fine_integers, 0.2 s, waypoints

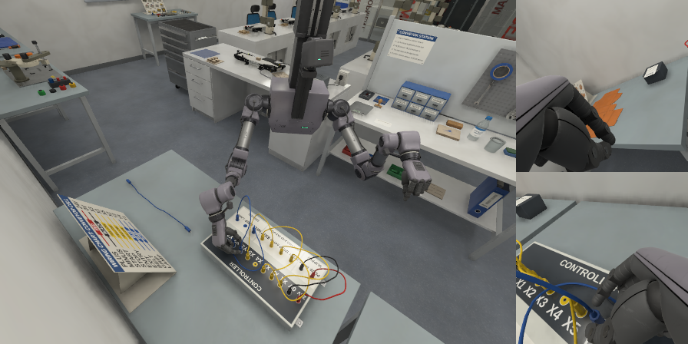R 705 -247 88, 7 73 -68, 93 -29 -21, 10, tips 15 29 124, 22 64 126, 5 44 74, -11 41 66, -27 38 60. L 590 371 313, 42 0 -91, -91 0 -42, 0, tips 12 -42 123, 21 -50 125, 5 -43 68, -11 -41 61, -27 -39 55. Base. Camera 1168 -213 936, -73 3 -68, -2 100 6
70514,-24657,8798,-20119,-13479,-6671,969,1519,2916,12426,2197,6407,12559,500,4364,7402,-1134,4054,6637,-2711,3794,5985,59007,37068,31267,-19812,19819,-4397,0,1194,-4183,12270,2062,-4970,12534,500,-4348,6808,-1149,-4087,6085,-2738,-3879,5511,0,0,0

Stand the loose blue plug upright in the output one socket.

70582,-24637,9373,-20152,-13504,-6645,274,1519,3414,12426,2197,5911,12558,500,4365,7407,-1144,4053,6648,-2736,3789,5994,59055,37109,31289,-19857,19880,-4381,95,1315,-4479,12229,2062,-4858,12491,500,-4349,6799,-1145,-4087,6115,-2714,-3884,5543,9,-16,-2
